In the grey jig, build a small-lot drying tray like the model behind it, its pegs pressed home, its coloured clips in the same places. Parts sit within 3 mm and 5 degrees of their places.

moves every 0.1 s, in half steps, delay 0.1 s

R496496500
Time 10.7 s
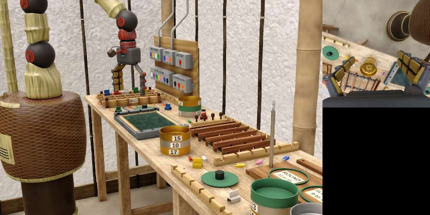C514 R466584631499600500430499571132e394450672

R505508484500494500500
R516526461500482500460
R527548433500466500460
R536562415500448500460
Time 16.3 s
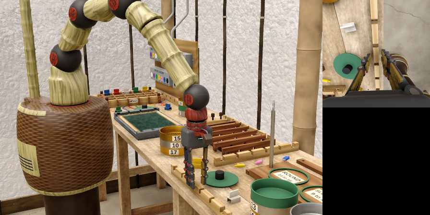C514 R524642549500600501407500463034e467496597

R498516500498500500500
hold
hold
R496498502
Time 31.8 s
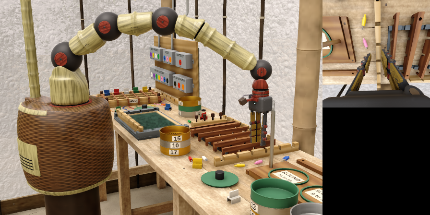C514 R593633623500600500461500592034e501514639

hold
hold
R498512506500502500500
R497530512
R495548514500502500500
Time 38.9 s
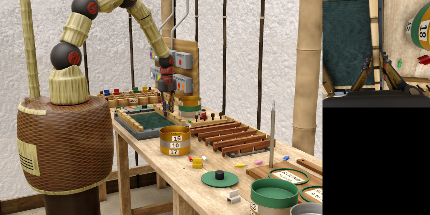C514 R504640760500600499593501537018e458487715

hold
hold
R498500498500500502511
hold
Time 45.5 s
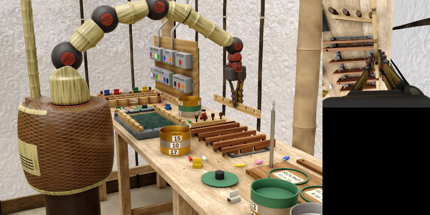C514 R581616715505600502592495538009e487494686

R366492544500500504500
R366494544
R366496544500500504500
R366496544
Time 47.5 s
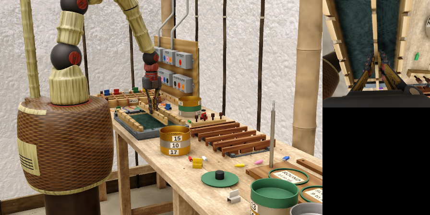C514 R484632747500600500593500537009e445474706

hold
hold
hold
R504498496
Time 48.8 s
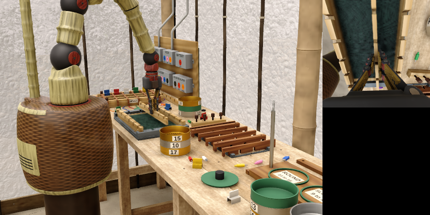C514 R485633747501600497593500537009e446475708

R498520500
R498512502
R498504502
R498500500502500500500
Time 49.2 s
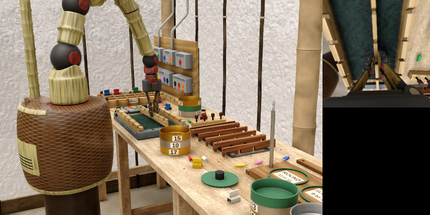C514 R485636748502600495593501537009e447477710

R500506498504500502500
R500512498506500502500
R502514498506500502500
R500510496
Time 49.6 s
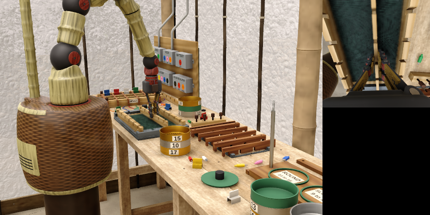C514 R485639748500600498593501537009e449479710

R500504496502500500500
hold
hold
R500502498502500502512
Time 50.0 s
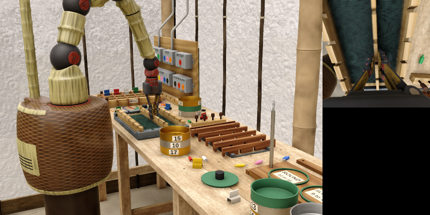C514 R485639748500600499593500537009e449479710

hold
hold
hold
hold
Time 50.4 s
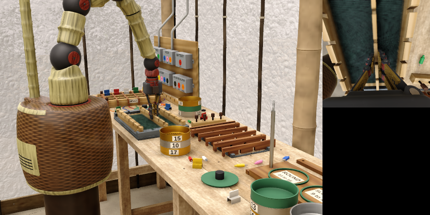C514 R485639748499600499593501537009e449479710

hold
hold
hold
R498490496
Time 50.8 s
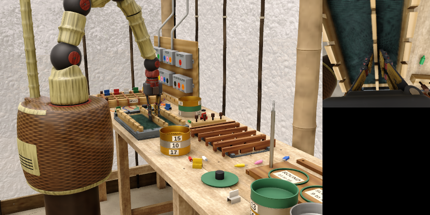C514 R485640748499600499593501537021e449479710

R500462496
R502428502500500498508
R511402528502500492500
R518404557505500486500
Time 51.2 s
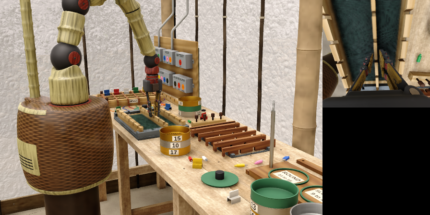C514 R485634748500600500593500537021e447475707

R530432591509500478500
R539468610511500472500
R536492602511500474500
R527498577509500480500
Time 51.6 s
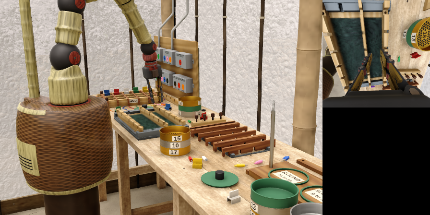C514 R492620767516599506591483537029e439471710

R514498539
R504496510504500496500
hold
hold
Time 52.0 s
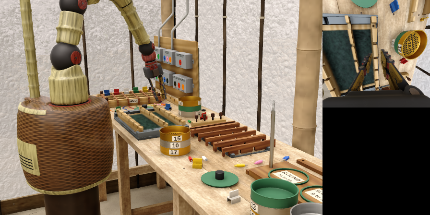C514 R494620775522597509590476536029e438473712

hold
B501503500
B503512500
B507525500
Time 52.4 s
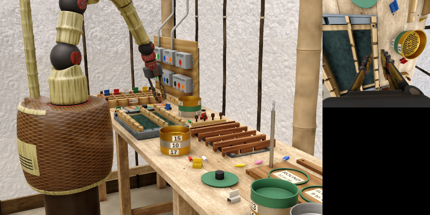C514 R494620775522597509590476536029e438473713

B511539500
B514550500
B516558500
B518563500
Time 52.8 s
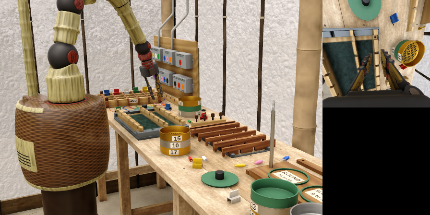C514 R487620787522597509590476536029e431473725

B518565500
B517563500
B516557500
B514549500
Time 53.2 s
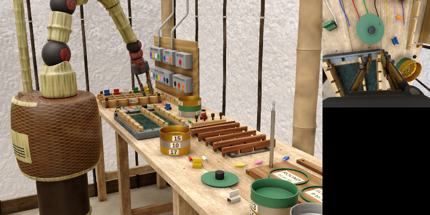C514 R472620813522597509590476536029e416473753

B510538500
B506525500
B503511500
hold
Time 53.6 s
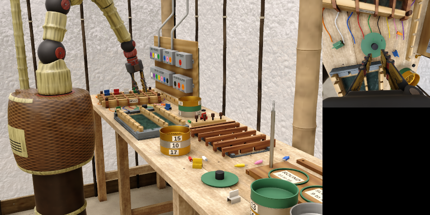C514 R465620826522597509590476536029e410472763

hold
hold
hold
hold
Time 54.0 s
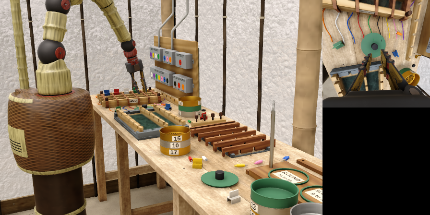C514 R466620825522597509590476536029e410473763

hold
hold
hold
R525496519
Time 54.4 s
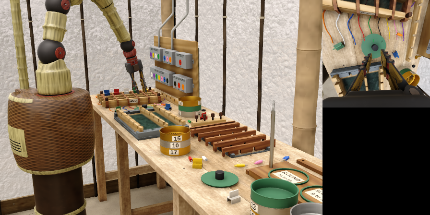C514 R466620826522597509590476536029e410473763

R552494546
R579496573
R593498582
R598496586
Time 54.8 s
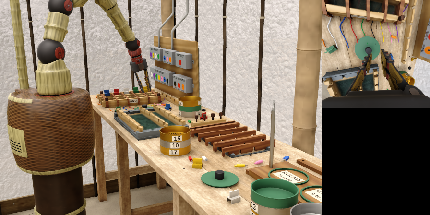C514 R477620836522597509590476536029e418481771

R598494584
R598494584
R598498584
R593518580
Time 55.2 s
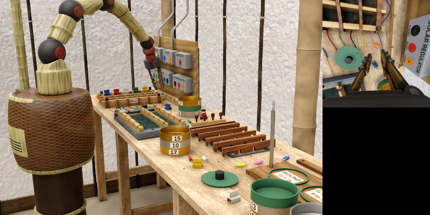C514 R497620854521597508590477536029e429496781

R579542569
R552558544
R523558519
R504536500
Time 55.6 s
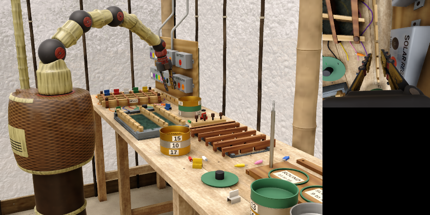C514 R511630867521597508590477536029e436515788

hold
hold
hold
hold
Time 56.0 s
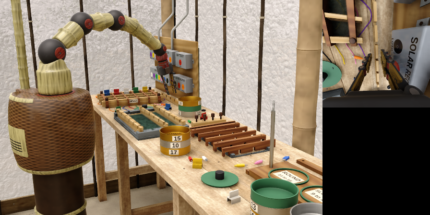C514 R511633867522597509590476536029e436516788

hold
hold
hold
hold
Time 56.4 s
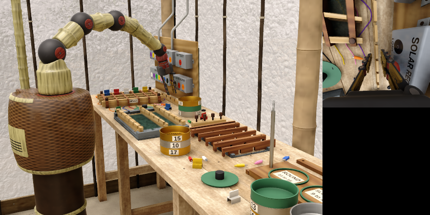C514 R511633867522597509590476536029e436516788

R502514500
R506532502
R508550502
R512546505500500500471
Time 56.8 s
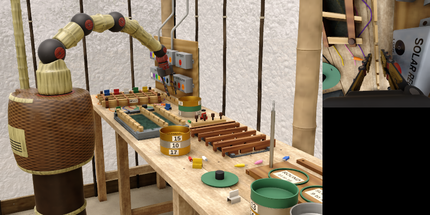C514 R511636867522597509590476536029e437519789

R510538502
R508526500
hold
R498502496
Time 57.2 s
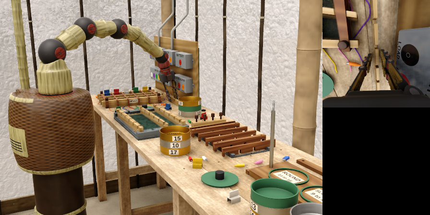C514 R514645869522597509590477536025e439527790

hold
hold
hold
R500462496
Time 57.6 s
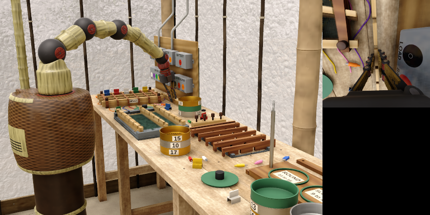C514 R514646869522597509590476536010e439528790

R500424496
R500380496
R493368484
R484380455
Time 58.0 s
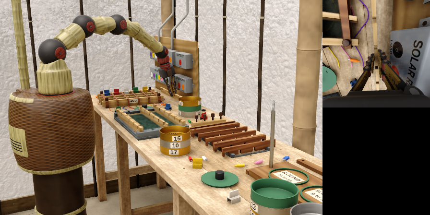C514 R514631868522597509590476536009e436514787

R471408419498500504500
R461448388
R455476374498500506500
R452496368496500508500
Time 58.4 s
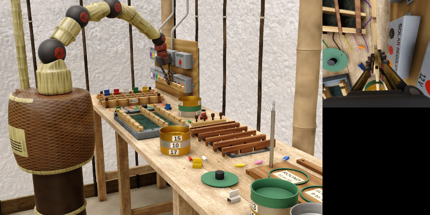C514 R509615855521597509590477536009e432496779

R452498370496500510500
R452500370494500510500
R452500368494500510500
R452500366494500510500
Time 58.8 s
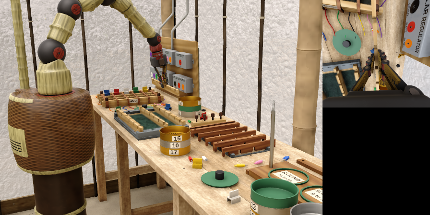C514 R499615830517598508591482537009e428482765

R452500366496500510500
R452502368496500510500
R452502368496500510500
R452502368494500510500
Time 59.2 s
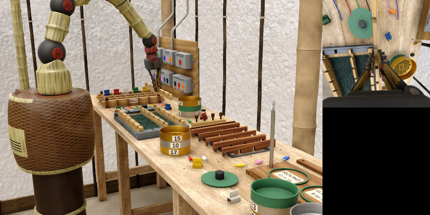C514 R489615803511599505592488538009e424472752

R452502368494500508500
R452502368496500508500
R452502368496500508500
R452504368496500508500
